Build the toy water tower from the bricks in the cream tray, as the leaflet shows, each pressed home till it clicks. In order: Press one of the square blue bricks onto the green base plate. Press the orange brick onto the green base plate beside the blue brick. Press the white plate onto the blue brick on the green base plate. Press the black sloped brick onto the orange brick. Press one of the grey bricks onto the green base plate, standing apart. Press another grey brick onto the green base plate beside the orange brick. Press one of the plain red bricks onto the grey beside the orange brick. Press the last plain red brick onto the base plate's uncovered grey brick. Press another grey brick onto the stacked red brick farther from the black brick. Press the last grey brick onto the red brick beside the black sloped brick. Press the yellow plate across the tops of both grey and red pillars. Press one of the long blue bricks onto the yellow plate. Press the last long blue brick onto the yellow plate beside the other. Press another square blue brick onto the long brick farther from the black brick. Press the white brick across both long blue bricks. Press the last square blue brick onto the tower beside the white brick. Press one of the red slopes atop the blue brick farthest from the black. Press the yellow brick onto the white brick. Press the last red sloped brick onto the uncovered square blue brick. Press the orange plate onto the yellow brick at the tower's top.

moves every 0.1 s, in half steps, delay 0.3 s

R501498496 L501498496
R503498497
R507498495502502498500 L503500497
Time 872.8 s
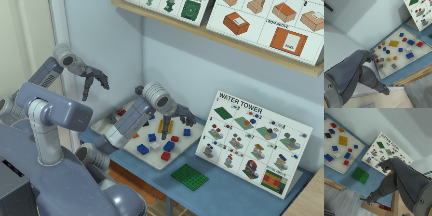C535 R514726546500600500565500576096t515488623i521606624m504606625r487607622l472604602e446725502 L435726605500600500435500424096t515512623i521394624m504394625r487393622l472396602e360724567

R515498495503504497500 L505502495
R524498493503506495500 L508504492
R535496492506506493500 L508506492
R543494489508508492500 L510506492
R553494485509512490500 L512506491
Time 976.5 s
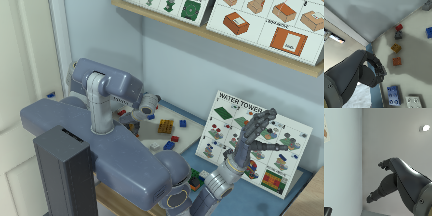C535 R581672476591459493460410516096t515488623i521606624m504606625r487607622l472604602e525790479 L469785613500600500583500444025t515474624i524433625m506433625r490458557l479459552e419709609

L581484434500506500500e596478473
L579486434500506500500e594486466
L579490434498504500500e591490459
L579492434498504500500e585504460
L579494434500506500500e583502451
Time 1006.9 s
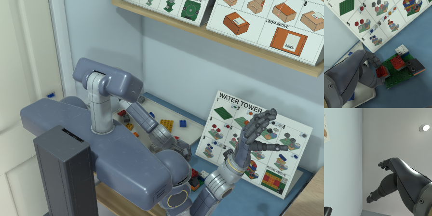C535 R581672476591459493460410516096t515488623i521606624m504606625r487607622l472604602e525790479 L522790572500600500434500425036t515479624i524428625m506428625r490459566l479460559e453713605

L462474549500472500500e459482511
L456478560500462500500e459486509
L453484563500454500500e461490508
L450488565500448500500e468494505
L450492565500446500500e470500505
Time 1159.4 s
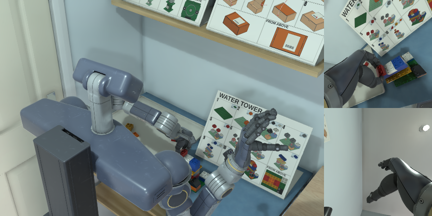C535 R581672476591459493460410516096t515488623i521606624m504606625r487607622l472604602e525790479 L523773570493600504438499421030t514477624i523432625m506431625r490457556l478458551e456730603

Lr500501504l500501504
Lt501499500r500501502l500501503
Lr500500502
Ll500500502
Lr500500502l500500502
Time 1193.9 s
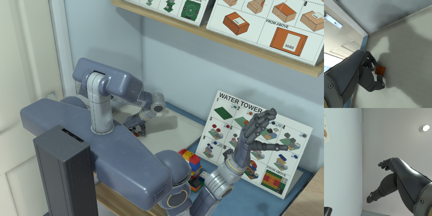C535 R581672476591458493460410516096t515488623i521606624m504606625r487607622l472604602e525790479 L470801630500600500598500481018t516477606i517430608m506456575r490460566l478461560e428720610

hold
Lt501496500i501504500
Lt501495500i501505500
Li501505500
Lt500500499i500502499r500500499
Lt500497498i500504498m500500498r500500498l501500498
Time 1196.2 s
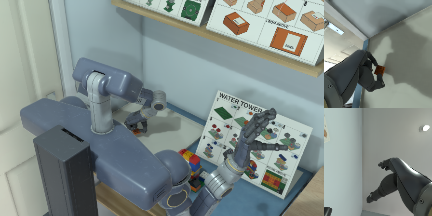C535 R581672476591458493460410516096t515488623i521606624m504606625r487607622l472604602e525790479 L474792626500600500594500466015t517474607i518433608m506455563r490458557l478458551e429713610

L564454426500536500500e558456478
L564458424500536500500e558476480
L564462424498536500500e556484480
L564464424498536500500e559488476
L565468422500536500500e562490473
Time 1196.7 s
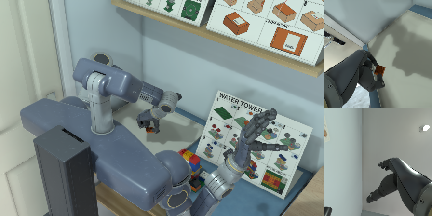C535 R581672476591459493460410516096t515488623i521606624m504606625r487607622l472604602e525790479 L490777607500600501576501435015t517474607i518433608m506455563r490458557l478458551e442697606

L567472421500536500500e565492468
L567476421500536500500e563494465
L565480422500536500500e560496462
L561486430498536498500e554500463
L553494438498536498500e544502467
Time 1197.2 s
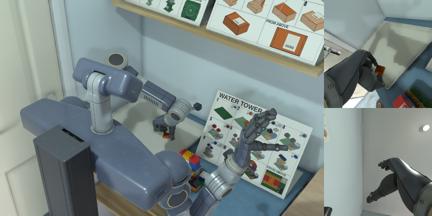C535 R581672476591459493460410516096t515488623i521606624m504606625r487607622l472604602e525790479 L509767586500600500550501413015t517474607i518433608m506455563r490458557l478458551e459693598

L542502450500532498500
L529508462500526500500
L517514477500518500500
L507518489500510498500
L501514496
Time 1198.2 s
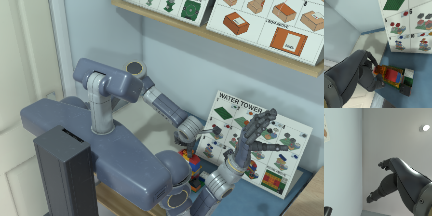C535 R581672476591459493460410516096t515488623i521606624m504606625r487607622l472604602e525790479 L528769564500600501509501400015t517474607i518433608m506455563r490458557l478458551e476696587

hold
L498500500
L498502500
L498506500
L496508499
L496506501
L494502501
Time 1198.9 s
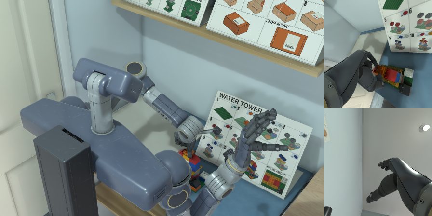C535 R581672476591459493460410516096t515488623i521606624m504606625r487607622l472604602e525790479 L528769564500600500509500400015t517474607i518433608m506455563r490458557l478458551e476696587

L496502499500498500500
L498500498
L500500498
L502500500
L500500502
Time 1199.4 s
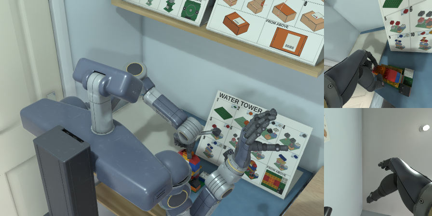C535 R581672476591459493460410516096t515488623i521606624m504606625r487607622l472604602e525790479 L528770564500600500510500400015t517474607i518433608m506455563r490458557l478458551e476697588

L495502503
L496510501
L496520499e505506497
L496520499
hold
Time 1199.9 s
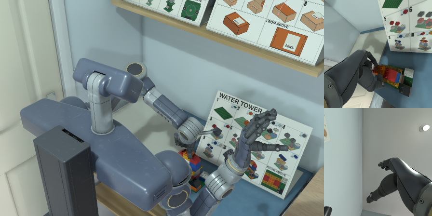C535 R581672476591459493460410516096t515488623i521606624m504606625r487607622l472604602e525790479 L528770565500600500509500400015t517474607i518433608m506455563r490458557l478458551e476697588

hold
L496516499
hold
L496516499
hold
L496508501
L496500501t501493498i501508498r500499499
L496498499t500497499i500503499r500499500
Lt500501499i500499499r500501500
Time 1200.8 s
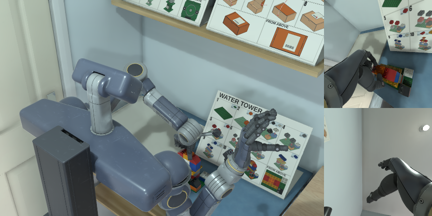C535 R581672476591459493460410516096t515488623i521606624m504606625r487607622l472604602e525790479 L528772564501600500510500400016t517474606i518432607m506455563r490458557l478458551e477697587

Lt500502500i500498500r500501500
Lt500502500i500498500
Lm500501502r500500502l500501501
Lm500501505r500500504l501503503
Lt500501500i500499501m500502507r500501503l501502505
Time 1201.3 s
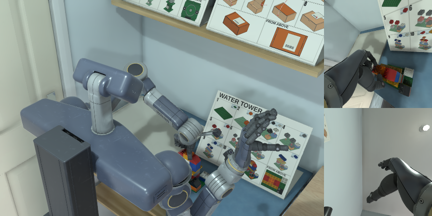C535 R581672476591459493460410516096t515488623i521606624m504606625r487607622l472604602e526790480 L528771564500600500510500400017t517476606i518431607m506455563r490458556l478458551e477697587

Li499499501m500501507r500501506l500501503
Lm500500506l500500502
Lr500501505l500500503
L498496500r500500502
L498484502r500500501
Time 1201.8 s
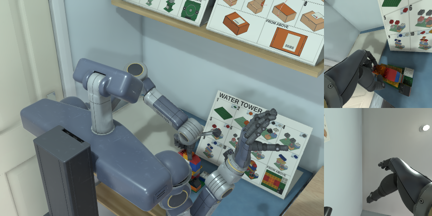C535 R581672476591459493460410516096t515488623i521606624m504606625r487607622l472604602e525790480 L528771564500600500510500400019t517477606i517429608m506457571r490459562l478460555e477697587

L495470503t499504500i499496500l501500502
L482458516t499505501i499494500r500500501
L466452531e456464523
L448454550t500502500
L436462565e418484547
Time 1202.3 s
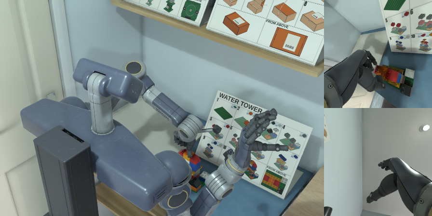C535 R581672476591459493460410516096t515488623i521606624m504606625r487607622l472604602e525790480 L528767565500600500510500400022t517480606i516427608m506456574r490460565l479460559e476695588

L430474572e408500551
L430484572e407510547
L441496560e420512535
L454506547e438518527
L471510526e466512513
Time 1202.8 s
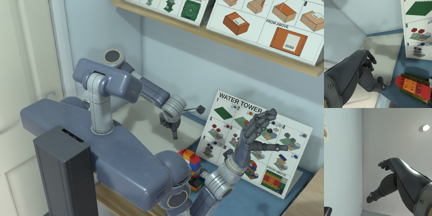C535 R581672476591458493460410516096t515488623i521606624m504606625r487607622l472604602e525790479 L512757582501600500509500400027t517482606i516423608m506456574r490460566l479460559e456689598

L488512509e487496501
Le500496498
hold
hold
hold
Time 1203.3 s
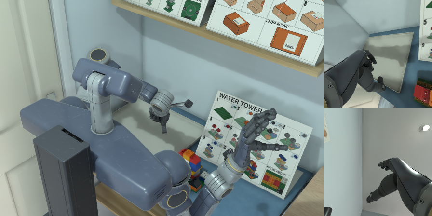C535 R581672476591458493460410516096t515488623i521606624m504606625r487607622l472604602e525790479 L504759591500600500509500400027t517482606i516423608m506456574r490460566l479460559e442691604

hold
L498500500
hold
hold
hold
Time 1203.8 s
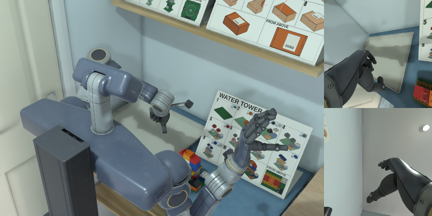C535 R581672476591459493460410516096t515488623i521606624m504606625r487607622l472604602e525790479 L504759590500600500510500400027t517482606i516423608m506456574r490460566l479460559e442691604

hold
hold
hold
hold
hold
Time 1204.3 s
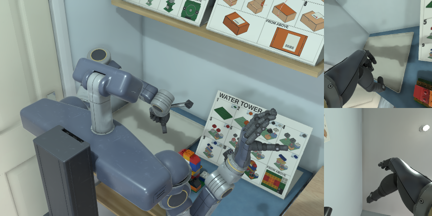C535 R581672476591459493460410516096t515488623i521606624m504606625r487607622l472604602e525790479 L504759591500600500510500400027t517482606i516423608m506456574r490460566l479460559e442691604

done
